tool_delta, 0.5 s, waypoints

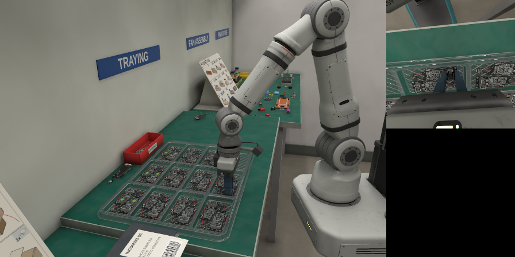R 95 515 817, 1 100 0, -31 1 -95, 20. Base. Camera 1410, -1 35 94, 100 3 0

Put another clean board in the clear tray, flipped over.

R498495483500500500504 B500500500
